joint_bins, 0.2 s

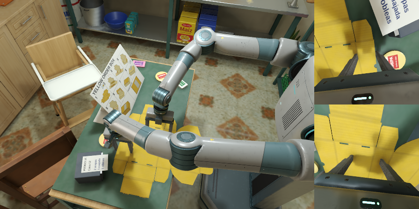R joints 88 9 -111 79 97 -58 -25, 633 61 29, -1 21 -98, -100 -5 0, 105. L joints 87 12 -118 41 112 -72 -61, 781 182 27, -5 0 -100, 100 5 -5, 69. Torso joints 739. Base. Camera 524 606 1004, 13 -60 -79, -97 -24 2

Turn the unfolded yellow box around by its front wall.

128 128 128 128 128 128 128 209 130 132 128 139 126 130 135 138 128 128 128 128
